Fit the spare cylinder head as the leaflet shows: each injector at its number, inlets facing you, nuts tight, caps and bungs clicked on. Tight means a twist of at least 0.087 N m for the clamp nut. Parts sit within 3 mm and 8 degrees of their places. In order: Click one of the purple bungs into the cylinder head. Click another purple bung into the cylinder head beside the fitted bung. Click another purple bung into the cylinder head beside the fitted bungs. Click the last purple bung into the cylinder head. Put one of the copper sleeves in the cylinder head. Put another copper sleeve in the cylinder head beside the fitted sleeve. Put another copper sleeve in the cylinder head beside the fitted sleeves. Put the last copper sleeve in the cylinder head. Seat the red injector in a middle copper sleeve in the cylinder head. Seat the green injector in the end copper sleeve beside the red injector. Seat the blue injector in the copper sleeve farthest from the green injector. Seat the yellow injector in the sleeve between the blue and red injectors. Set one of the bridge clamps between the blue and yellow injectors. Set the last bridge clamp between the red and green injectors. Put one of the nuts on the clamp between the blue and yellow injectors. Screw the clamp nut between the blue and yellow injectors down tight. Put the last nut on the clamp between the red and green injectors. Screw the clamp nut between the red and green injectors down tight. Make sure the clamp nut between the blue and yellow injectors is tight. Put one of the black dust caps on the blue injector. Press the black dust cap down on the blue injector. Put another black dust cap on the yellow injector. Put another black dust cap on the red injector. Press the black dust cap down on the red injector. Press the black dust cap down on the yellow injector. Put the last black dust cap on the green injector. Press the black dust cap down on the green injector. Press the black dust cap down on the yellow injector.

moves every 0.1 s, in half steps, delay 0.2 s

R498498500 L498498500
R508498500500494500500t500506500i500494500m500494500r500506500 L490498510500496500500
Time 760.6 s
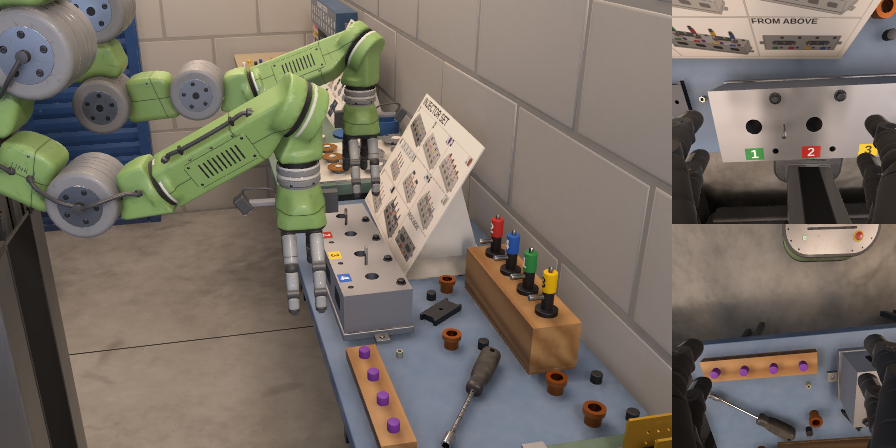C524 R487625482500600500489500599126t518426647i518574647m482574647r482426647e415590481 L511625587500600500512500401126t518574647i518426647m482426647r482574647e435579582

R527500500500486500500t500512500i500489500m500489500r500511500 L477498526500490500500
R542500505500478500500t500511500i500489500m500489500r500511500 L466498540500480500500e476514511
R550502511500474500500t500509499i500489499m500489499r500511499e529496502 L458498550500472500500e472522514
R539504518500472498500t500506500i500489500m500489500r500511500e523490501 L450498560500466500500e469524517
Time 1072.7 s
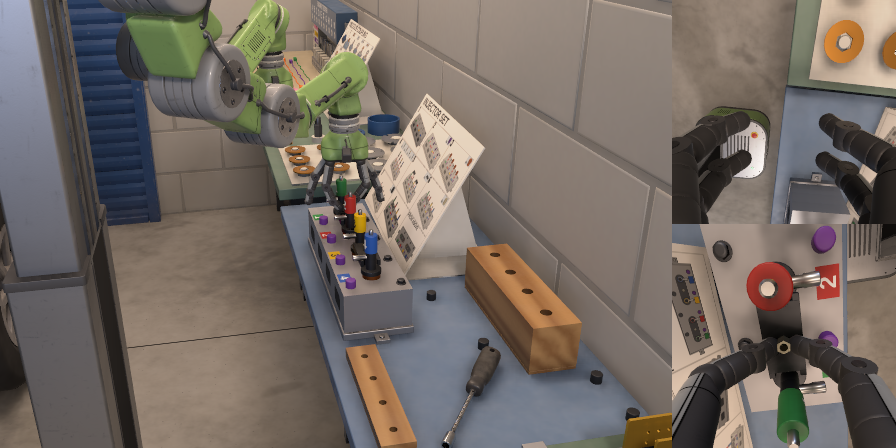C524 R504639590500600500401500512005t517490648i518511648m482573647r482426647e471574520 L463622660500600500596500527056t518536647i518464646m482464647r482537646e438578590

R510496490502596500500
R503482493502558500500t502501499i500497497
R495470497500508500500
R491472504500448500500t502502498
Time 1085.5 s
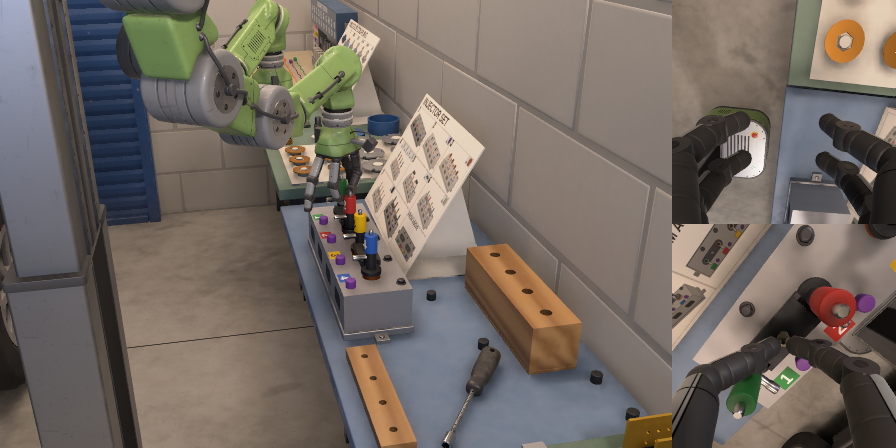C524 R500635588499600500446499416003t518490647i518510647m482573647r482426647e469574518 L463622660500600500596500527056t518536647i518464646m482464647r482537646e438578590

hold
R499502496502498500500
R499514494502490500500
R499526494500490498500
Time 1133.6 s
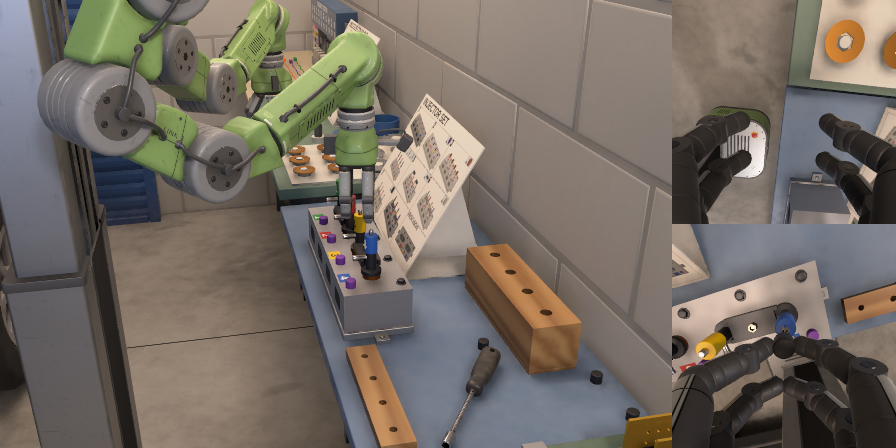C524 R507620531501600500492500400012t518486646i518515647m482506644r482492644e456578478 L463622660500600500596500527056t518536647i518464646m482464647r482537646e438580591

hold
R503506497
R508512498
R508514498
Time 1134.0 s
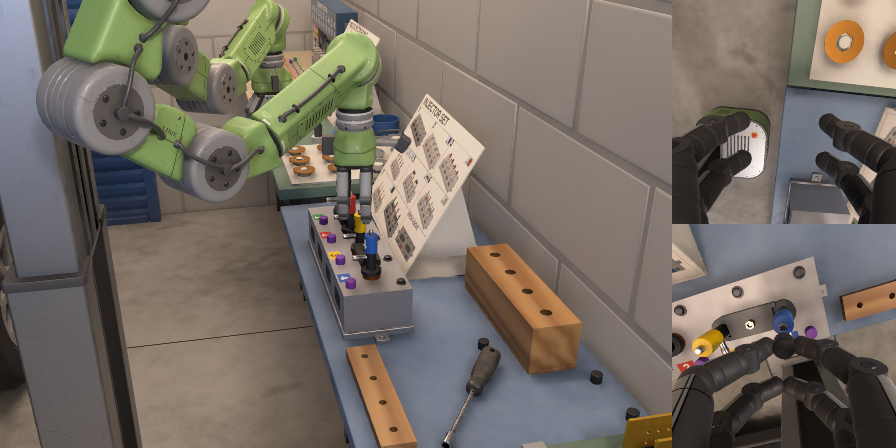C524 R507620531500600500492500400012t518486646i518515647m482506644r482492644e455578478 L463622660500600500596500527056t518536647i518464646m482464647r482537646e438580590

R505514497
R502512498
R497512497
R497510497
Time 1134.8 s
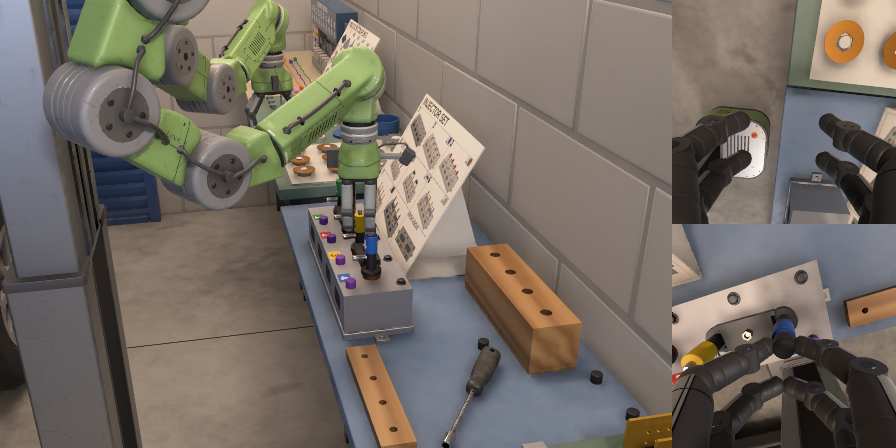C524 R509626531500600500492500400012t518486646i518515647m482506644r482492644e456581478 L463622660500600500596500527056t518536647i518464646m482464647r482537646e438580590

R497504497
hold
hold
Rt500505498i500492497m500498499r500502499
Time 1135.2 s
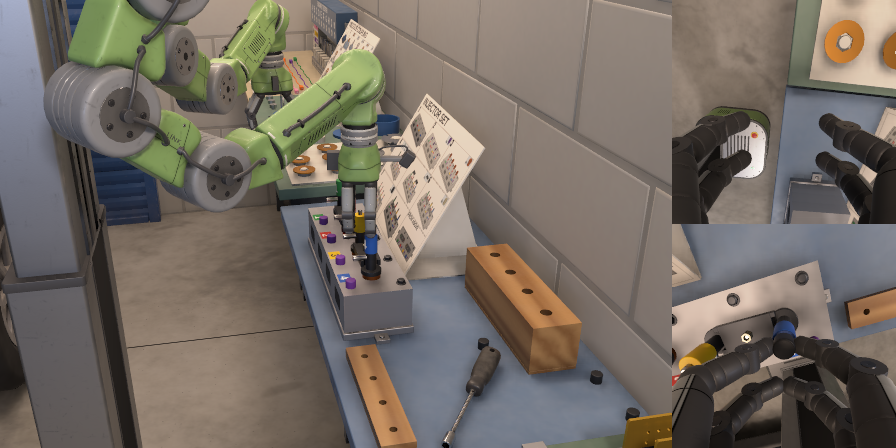C524 R509627531501600500492500400012t518486646i518515646m482506644r482492644e456581478 L463622660500600500596500527056t518536647i518464646m482464647r482537646e438580590

Rt500502500i500497500m500499500r500501500
Rt500499500i500501500m500501500r500499500
Rt500499500i500501500r500499500
Rt500498500i500502500m500502500r500498500
Rt500498500i500502500m500503500r500497500
Rt500494500i500506500m500509501r500493501
Rt500489500i500511500m500516502r500486502
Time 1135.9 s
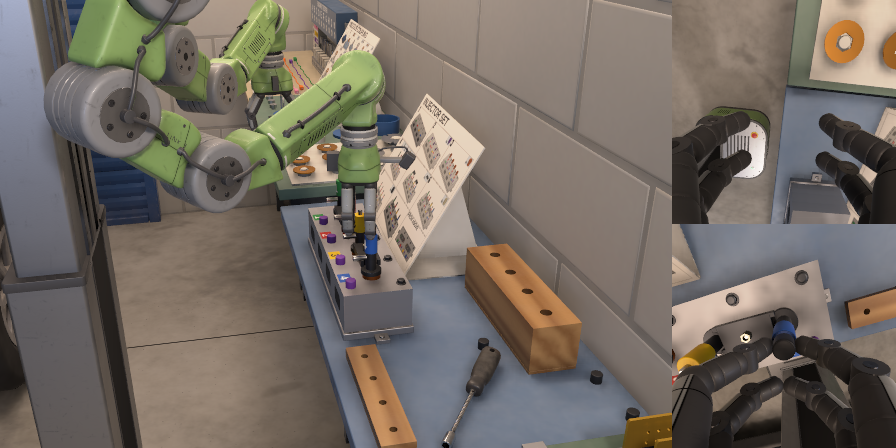C524 R509627531500600500492500400016t518485646i518516647m482507644r482491644e456581478 L463622660500600500596500527056t518536647i518464646m482464647r482537646e438580590

Rt500489500i500511500m500518502r500484502
Rm500514502r500487501
hold
hold
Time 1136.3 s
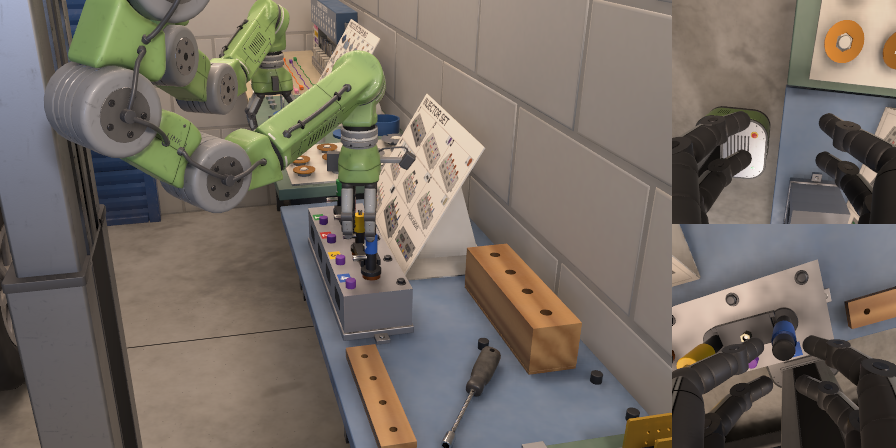C524 R509627531500600500492500400035t518475647i518525647m482520646r482479646e456581478 L463622660500600500596500527056t518536647i518464646m482464647r482537646e438580590

Rm500502500r500498500
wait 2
R498498498
R498496498
R500494498
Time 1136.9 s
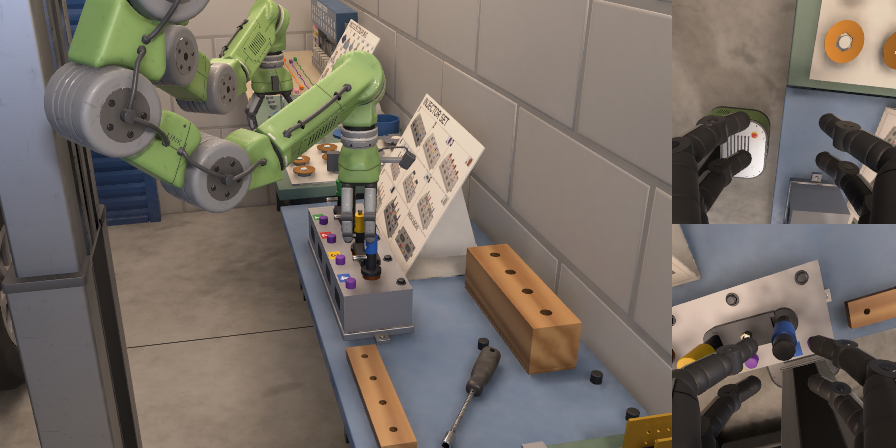C524 R509627531500600500492500400041t518472647i518529647m482529646r482471646e456581478 L463622660500600500596500527056t518536647i518464646m482464647r482537646e438580590

R499490496
R497484497
R498480498
R498480500
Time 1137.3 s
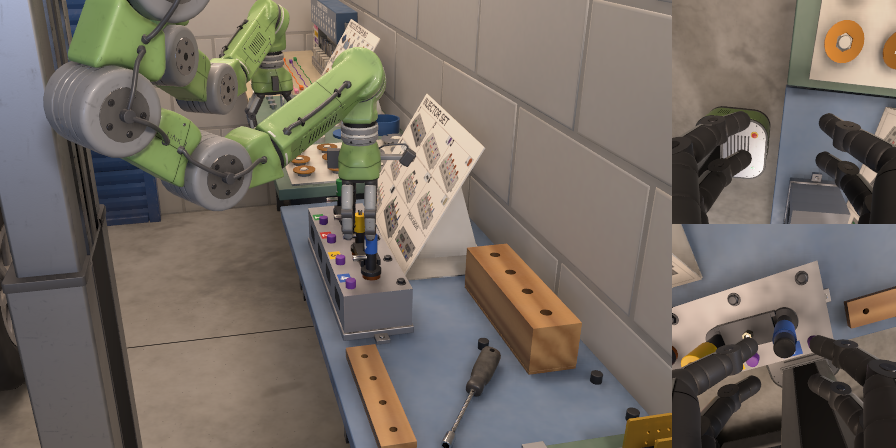C524 R509625531500600500492500400041t518472647i518529647m482529646r482471646e456580478 L463622660500600500596500527056t518536647i518464646m482464647r482537646e438580590

R498484502
R498490500
hold
hold
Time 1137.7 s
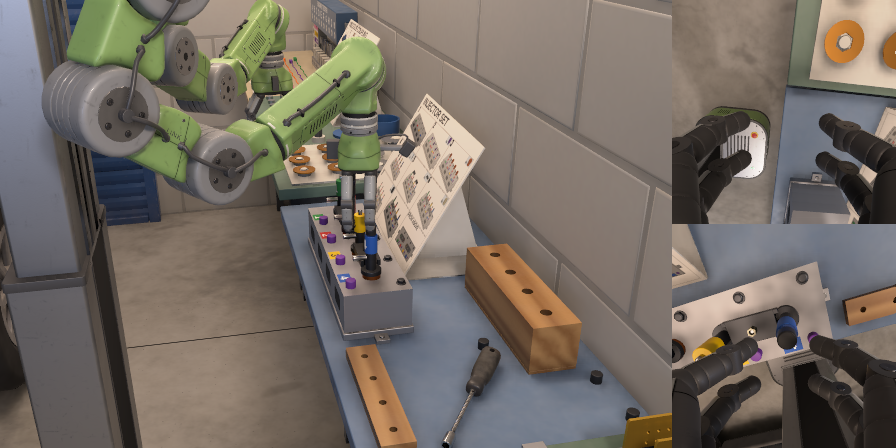C524 R509622531500600500492500400041t518472647i518529647m482529646r482471646e456579478 L463622660500600500596500527056t518536647i518464646m482464647r482537646e438580590

hold
R500498508
R500498518
R501500524
R501500522
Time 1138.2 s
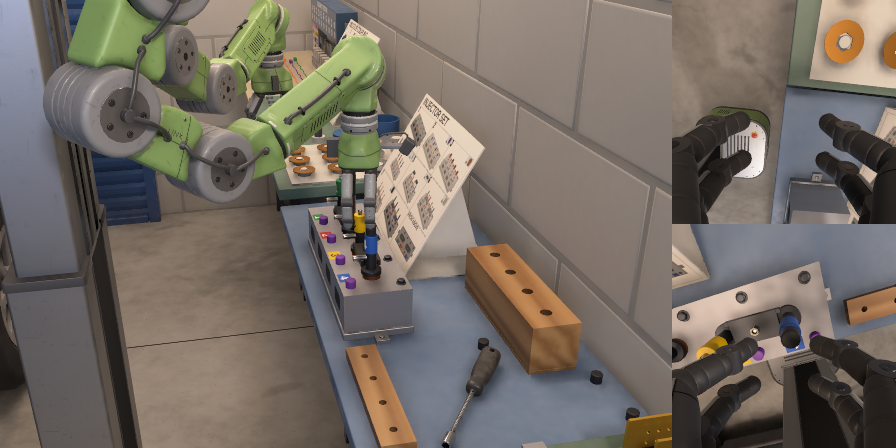C524 R509622533500600500492500400041t518472647i518529647m482529646r482471646e457579479 L463622660500600500596500527056t518536647i518464646m482464647r482537646e438580590

R500502516
R499506506
R498508500
R498510498
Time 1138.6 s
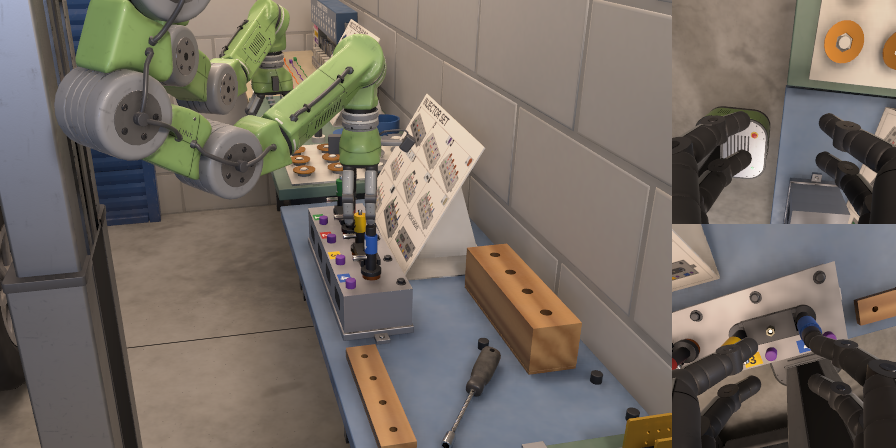C524 R509622537500600499492499400041t518472647i518529647m482529646r482471646e459579482 L463622661500600500596500527056t518536647i518464646m482464647r482537646e438580590

R497516497
R497520497
R497524497
R497526497
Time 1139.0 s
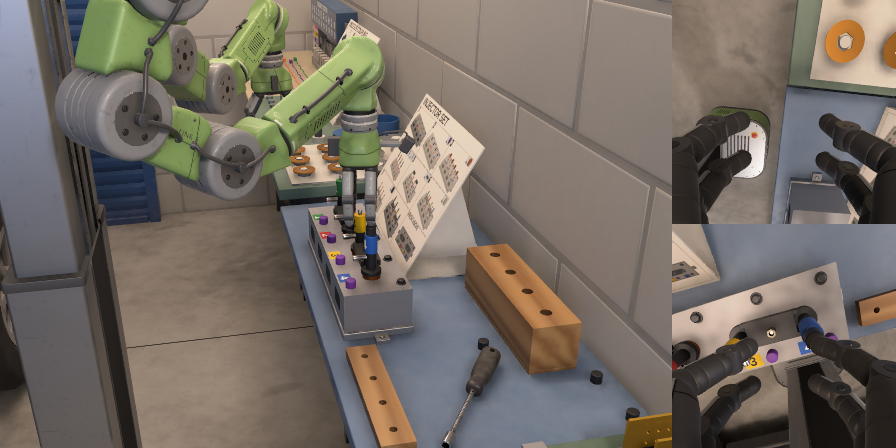C524 R509623538501600499491499400042t518472647i518529645m482529646r482471646e459579483 L463622660501600500596500527056t518536647i518464646m482464647r482537646e438580590

R497526497i500499503
Ri500499504
hold
Ri500499505
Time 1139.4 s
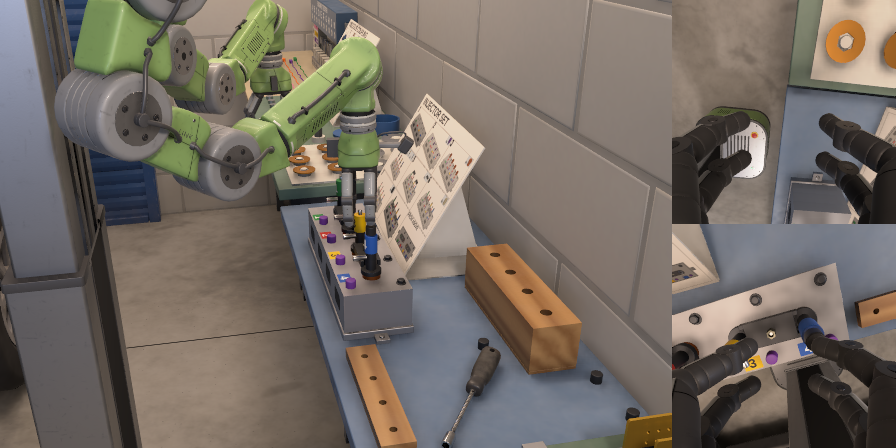C524 R509623538502600498491498400042t518472647i518530644m482529646r482471646e459580483 L462622660501600500596499527056t518536647i518464646m482464647r482537646e438580590

R497522497t500496500i500502505m500504500r500496500
R497514497t500490500i500509505m500509500r500491500
R499504496t500486500i500517504m500514500r500486500
R499494496t500484500i500525503m500516500r500484500
R500488492i500528501
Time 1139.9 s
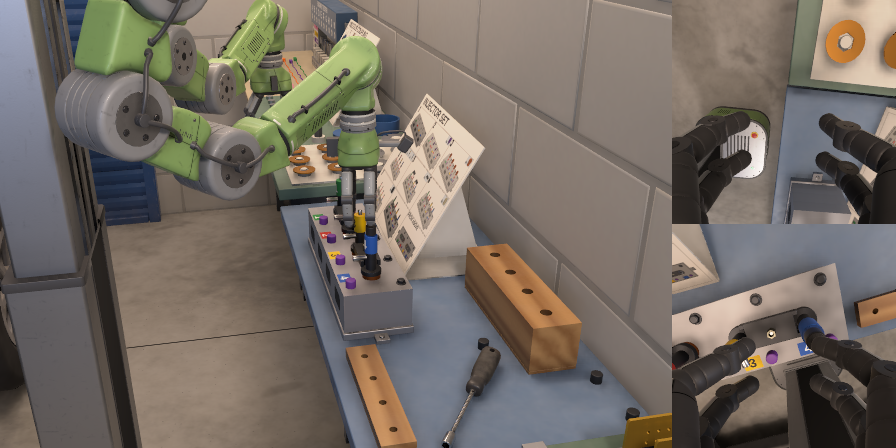C524 R509623538502600498492498400046t518468647i518530646m482532646r482468646e459579483 L462622660501600500596499527056t518536647i518464646m482464647r482537646e438580590

R508498480505508503500i500521499r500493500
R520514469502516502500i500501498
R537536453500524500500i500493498
R551550442500530500500i500491499
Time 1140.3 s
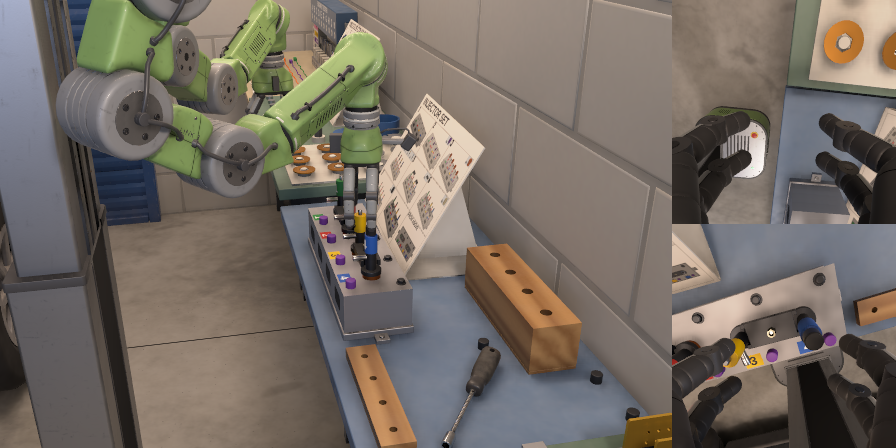C524 R510622537500600500490500401087t518452647i518556648m482547647r482453646e459579482 L463622661500600500596500527056t518536647i518464646m482464647r482537646e438580590

R557558434500534500500
R561560431500536498500
R562560427500538498500
R560560427500538498500
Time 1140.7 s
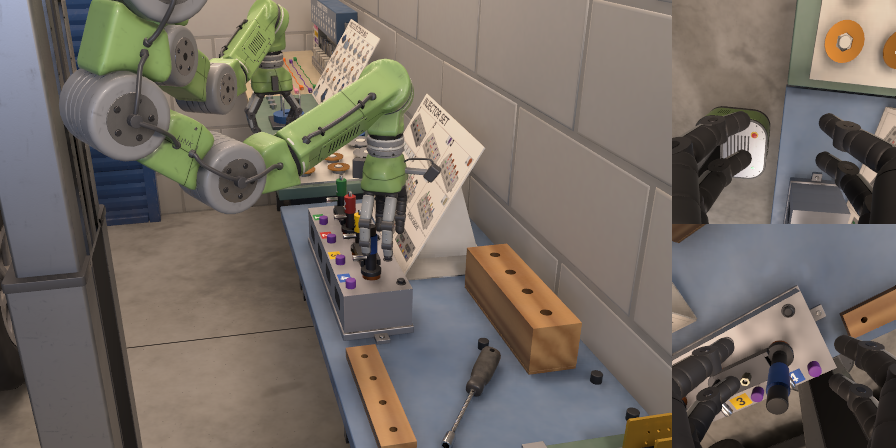C524 R520632525499600500469499405081t518452647i518549647m482548646r482452646e461583480 L463622660500600500596500527056t518536647i518464646m482464647r482537646e438580590

R560560427500536498500
R560560427500536498500
R559558432500536498500
R554552437499534496500
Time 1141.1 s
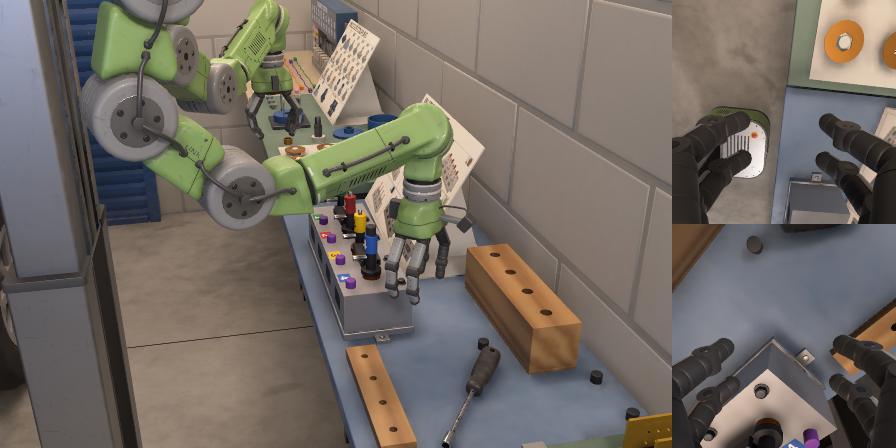C524 R534645510499600500445499417080t518452647i518548647m482548646r482452646e465588478 L463622660500600500596500527056t518536647i518464646m482464647r482537646e438580590

R542540450499526496500
R527528463500518498500
R512514481
R503504493
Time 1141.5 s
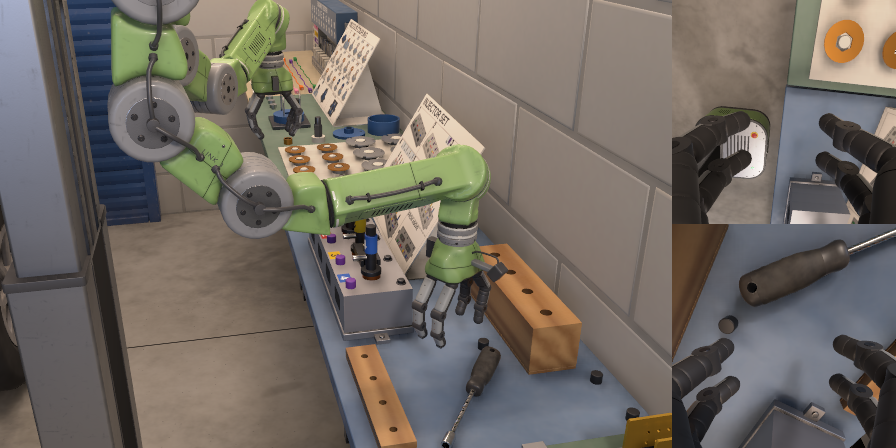C524 R546657497499600500425499433080t518452647i518548647m482548646r482452646e472590476 L463622660500600500596500527056t518536647i518464646m482464647r482537646e438580590

hold
hold
R498516498
R498534498
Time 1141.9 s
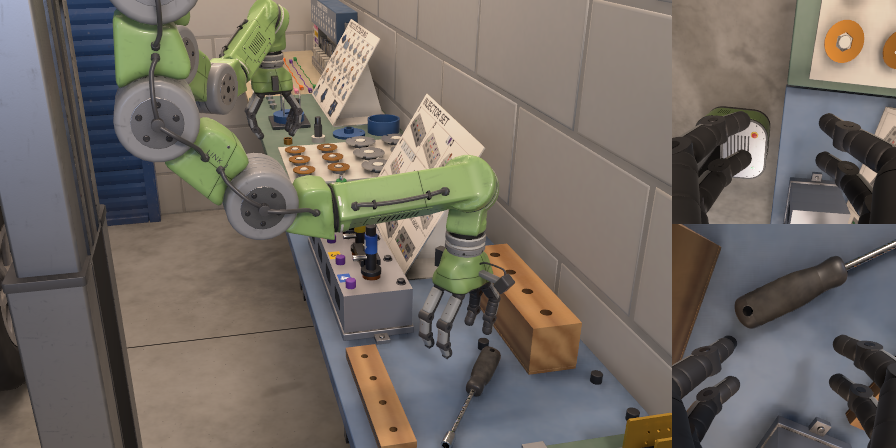C524 R547658495499600500424499435080t518452647i518548647m482548646r482452646e473590476 L463622660500600500596500527056t518536647i518464646m482464647r482537646e438580590

R498538498
R500530498
R500522498
R498516498
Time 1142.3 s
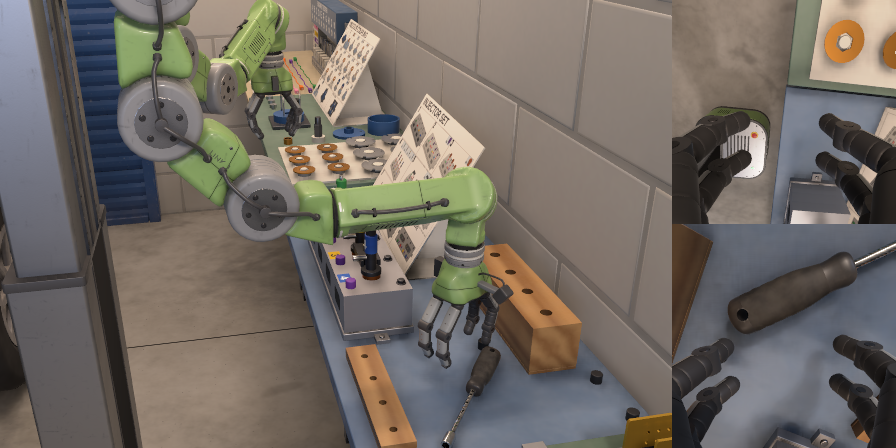C524 R547664495499600500424499435080t518452647i518548647m482548646r482452646e473591476 L463622660500600500596500527056t518536647i518464646m482464647r482537646e438580590

R497512497
R498506498
R498502500
R499500504
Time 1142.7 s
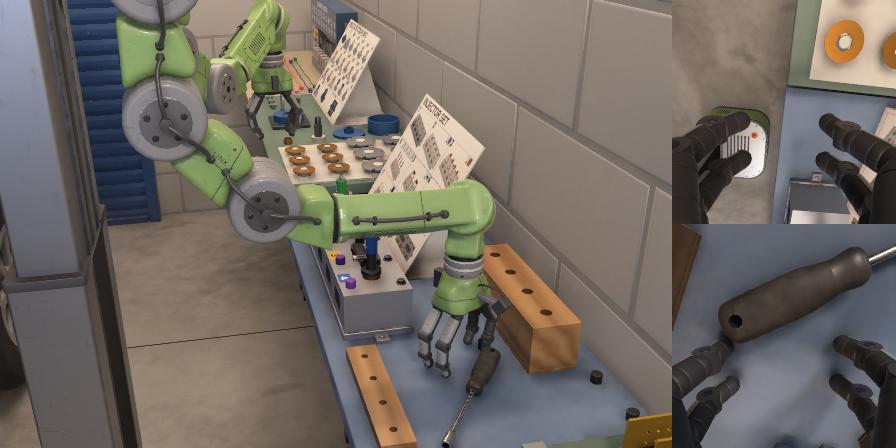C524 R547668495499600500424499435080t518452647i518548647m482548646r482452646e474591476 L463622660500600500596500527056t518536647i518464646m482464647r482537646e438580590

R500500508
R499500515
R500500516
R500500518
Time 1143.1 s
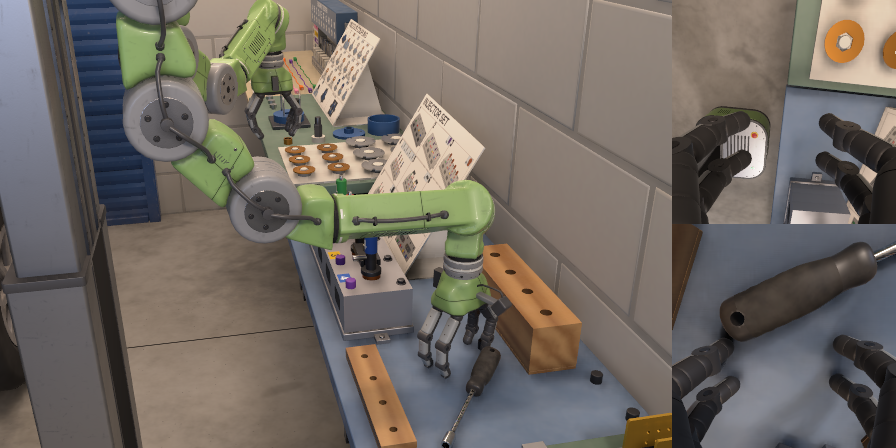C524 R547668496499600500424499435080t518452647i518548647m482548646r482452646e474591477 L463622660500600500596500527056t518536647i518464646m482464647r482537646e438580590

R500500516r500499501
R500500516
R501500514
R501500512
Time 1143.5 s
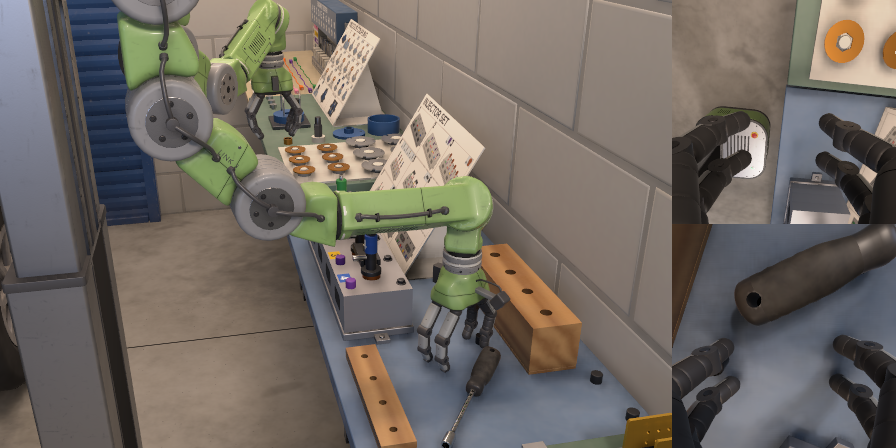C524 R547668500500600500424499435080t518452647i518548647m482548646r482452646e475591478 L463622660500600500596500527056t518536647i518464646m482464647r482537646e438580590

hold
hold
R498496498
R498488498
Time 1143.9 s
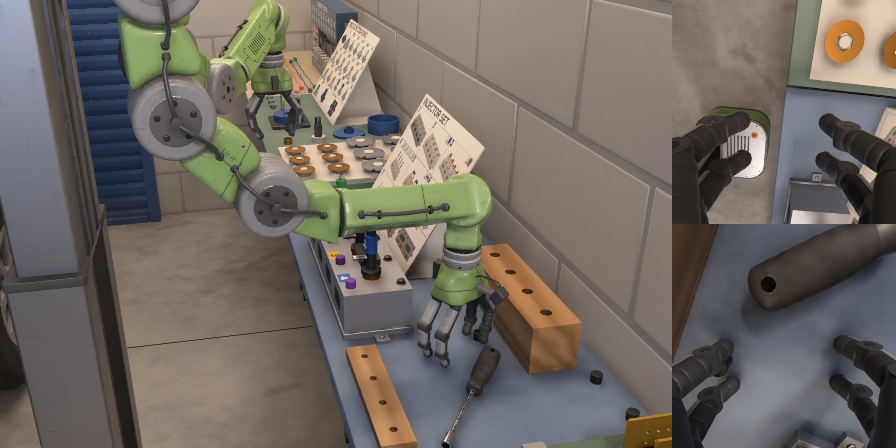C524 R547668503500600500424500435080t518452647i518548647m482548646r482452647e476591479 L463622660500600500596500527056t518536647i518464646m482464647r482537646e438580590

R500474498r500499499
R500468498r500500499
R498478498
hold
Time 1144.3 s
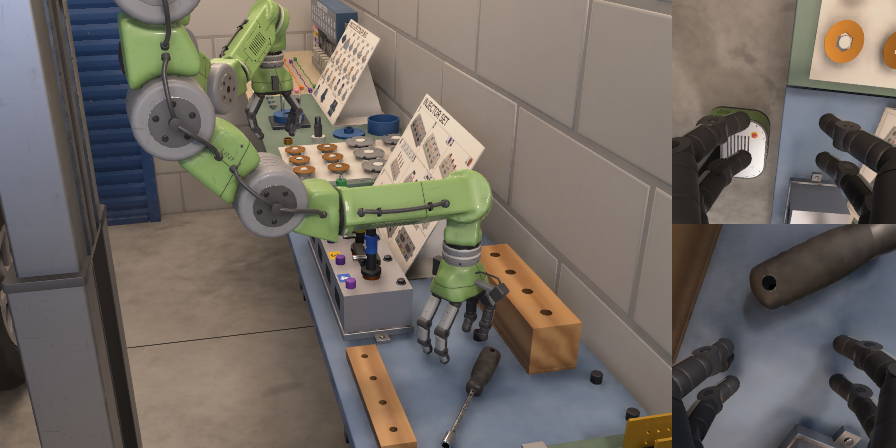C524 R547665503500600500424500435080t518452647i518548647m482548646r482452647e475591479 L463622660500600500596500527056t518536647i518464646m482464647r482537646e438580590

hold
hold
Rt500505500i500494500m500494500r500506500
Rt500511500i500489500m500489500r500512500
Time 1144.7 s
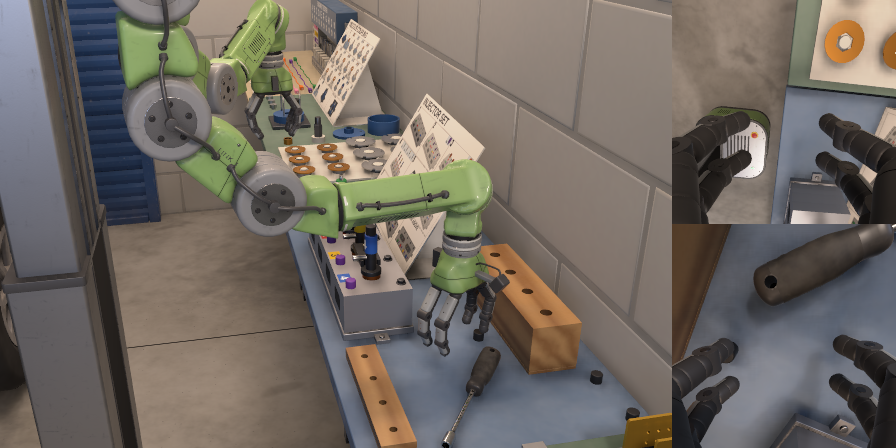C524 R547662503500600500424500435080t518452647i518548647m482548646r482452646e475590479 L463622660500600500596500527056t518536647i518464646m482464647r482537646e438580590

Rt500511500i500488500m500488500r500513500
Rt500510500i500488500m500488500r500512500
Rt500507500i500493500m500494500r500506500
Rt500508499i500488498m500488498r500512498
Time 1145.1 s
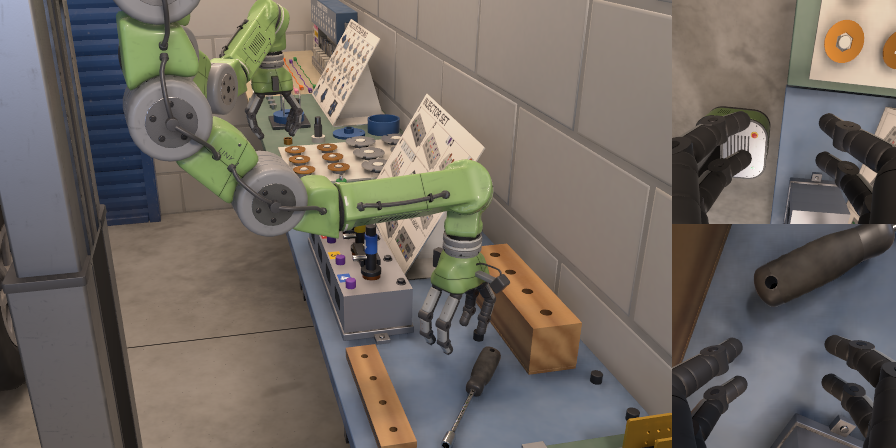C524 R547662503499600500424499435060t518462647i518538647m482537647r482463646e475590479 L463622660500600500596500527056t518536647i518464646m482464647r482537646e438580590

Rt500501500i500498500m500498500r500502500
Rt500501500i500499500m500499500r500501500
Rt500512497i500484496m500484496r500515496
Rt500502500i500499500m500499500r500501500
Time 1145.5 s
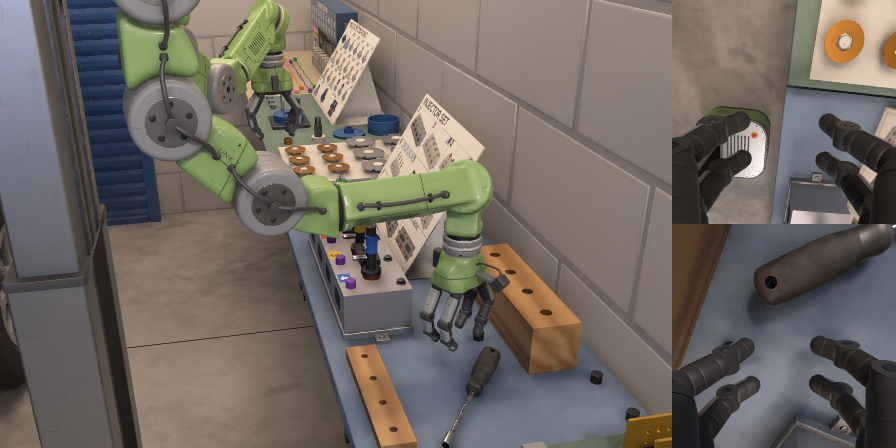C524 R547662503499600500424499435043t518469646i518529646m482528646r482472645e475590479 L463622660500600500596500527056t518536647i518464646m482464647r482537646e438580590

Rt500505499i500492499m500492499r500508499
Rt500495501i500508502m500508502r500493502
R500492498500496498500t500498501
R500480498500486498500
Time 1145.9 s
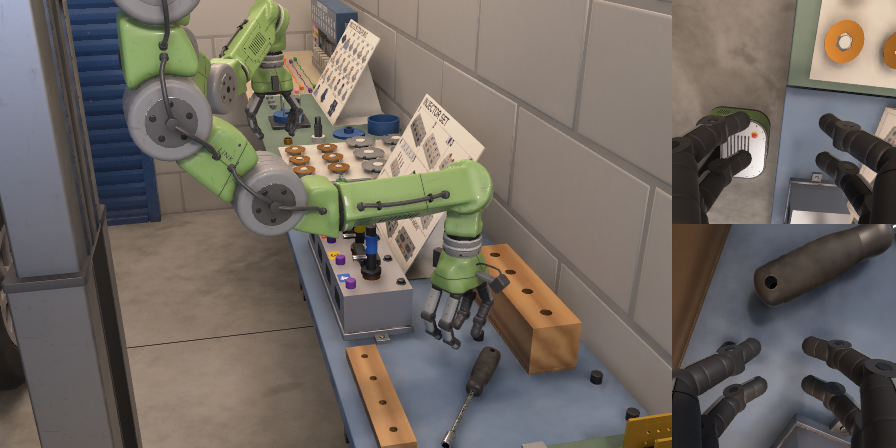C524 R547662503499600500424499435033t518474645i518523645m482523645r482477645e475590479 L463622660500600500596500527056t518536647i518464646m482464647r482537646e438580590

R500476500500476500500t500499501r500497501
R501478504500468500500
R504486507500464500500
R509492512500462500500
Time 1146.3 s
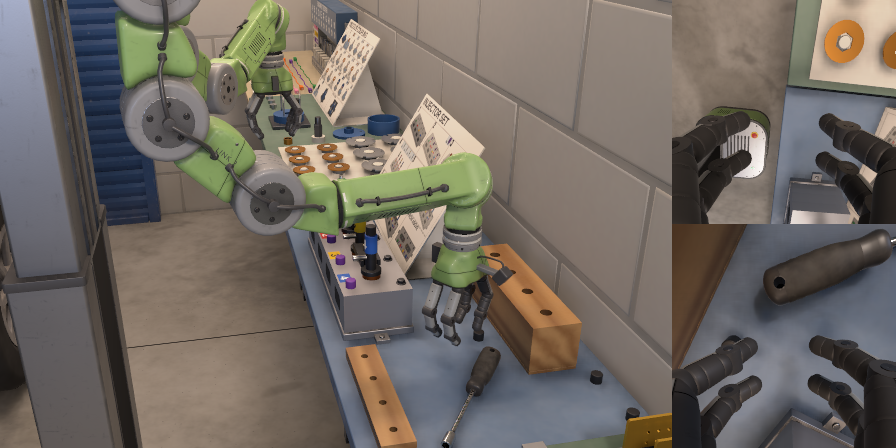C524 R548659504500600500433500426041t518471647i518529646m482529646r482472646e475589479 L463622660500600500596500527056t518536647i518464646m482464647r482537646e438580590

R511498514500464502500
R511500514502464500500
R509500514502462500500
R510500516500462500500
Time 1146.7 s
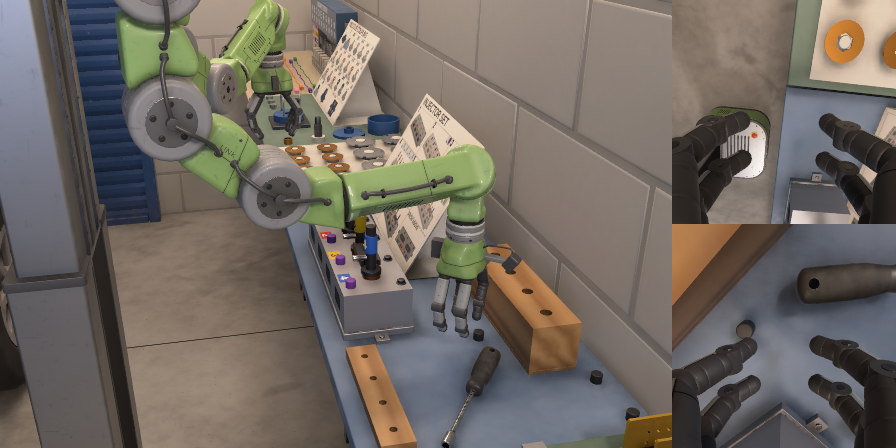C524 R549657506500600499452499412042t518471647i518529646m482529646r482471647e477588480 L463622660500600500596500527056t518536647i518464646m482464647r482537646e438580590

R513498520500462500500
R513500522500462500500
R512498516502472500500
R506498507502486500500
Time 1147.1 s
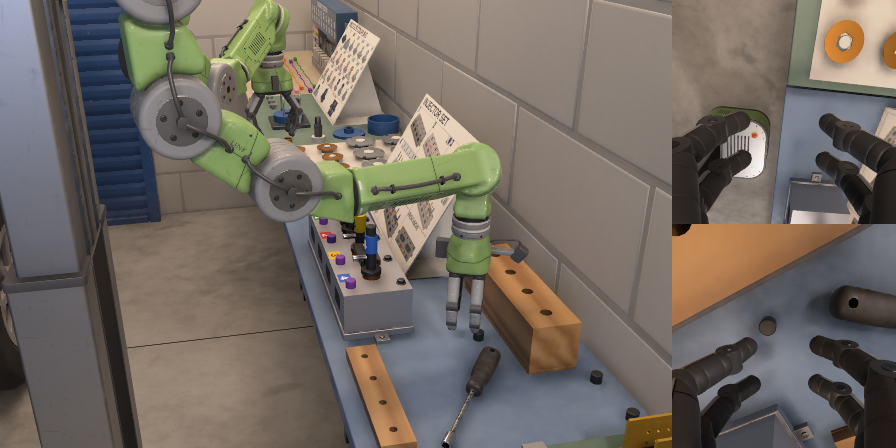C524 R552658510499600500479499402042t518471647i518529646m482529646r482471647e481586482 L463622660500600500596500527056t518536647i518464646m482464647r482537646e438580590

hold
hold
hold
R497524497t500506500i500495500m500495500r500506500
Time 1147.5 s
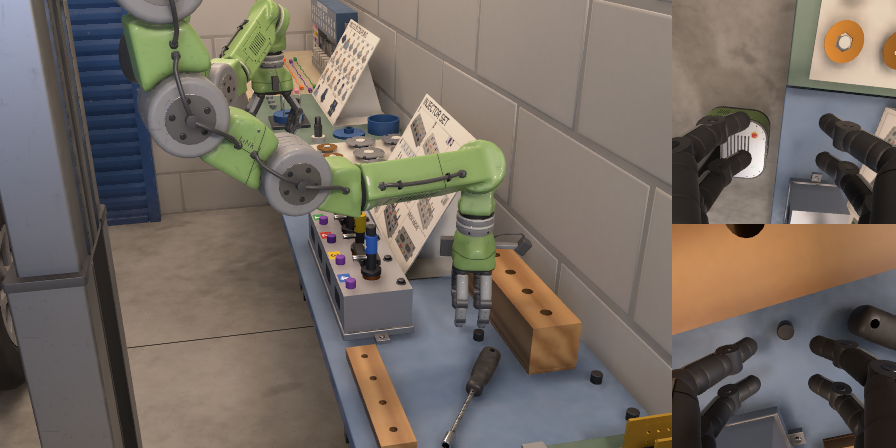C524 R554658513499600500492500400042t518471647i518529646m482529646r482471647e483585484 L463622660500600500596500527056t518536647i518464646m482464647r482537646e438580590

R499546496t500512500i500489500m500490500r500511500
R500548498t500512500i500489500m500489500r500512500
R500538498500502498500t500513500i500489500m500489500r500512500
R498520498t500506500i500489500m500489500r500507500
